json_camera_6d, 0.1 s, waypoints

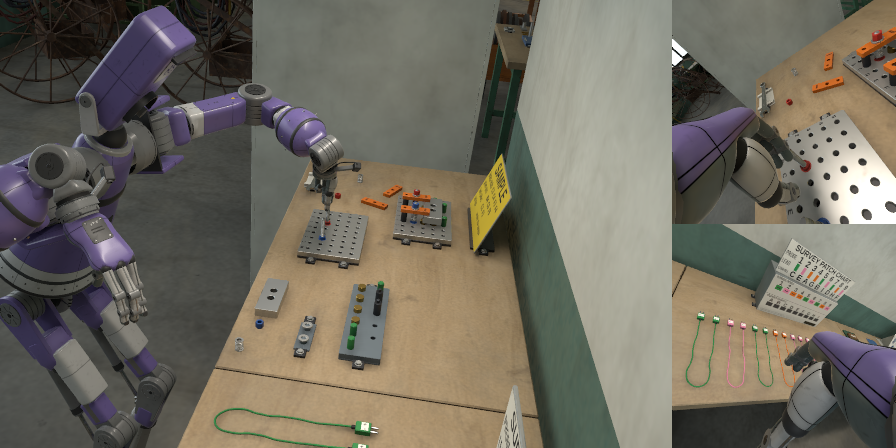R -351 115 1059, -7 87 48, 76 36 -55, 96, tips 15 -12 123, 21 106 124, 4 106 125, -13 107 122. L -24 -60 1851, -7 87 48, 1 48 -88, 27, tips 15 -26 125, 24 -68 126, 6 -68 125, -10 -40 66. Base. Camera 954, 7 -87 -48
{"right": {"position": [-0.351, 0.115, 1.059], "rotation": [0.650, -0.330, 0.684, 0.757, 0.360, -0.545], "gripper": 0.096, "thumb": [0.015, -0.012, 0.123], "index": [0.021, 0.106, 0.124], "middle": [0.004, 0.106, 0.125], "ring": [-0.013, 0.107, 0.122]}, "left": {"position": [-0.024, -0.060, 1.851], "rotation": [0.997, 0.057, 0.043, 0.010, 0.481, -0.877], "gripper": 0.027, "thumb": [0.015, -0.026, 0.125], "index": [0.024, -0.068, 0.126], "middle": [0.006, -0.068, 0.125], "ring": [-0.010, -0.040, 0.066]}, "base": [0.000, 0.000, 0.000]}

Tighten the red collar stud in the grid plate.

{"right": {"position": [-0.351, 0.115, 1.059], "rotation": [0.650, -0.330, 0.684, 0.757, 0.361, -0.545], "gripper": 0.096, "thumb": [0.015, -0.012, 0.123], "index": [0.021, 0.106, 0.124], "middle": [0.004, 0.106, 0.125], "ring": [-0.013, 0.107, 0.122]}, "left": {"position": [-0.024, -0.062, 1.855], "rotation": [0.993, 0.018, 0.117, 0.094, 0.485, -0.869], "gripper": 0.027, "thumb": [0.014, -0.025, 0.124], "index": [0.024, -0.069, 0.126], "middle": [0.006, -0.068, 0.125], "ring": [-0.010, -0.040, 0.066]}, "base": [0.000, 0.000, 0.000]}
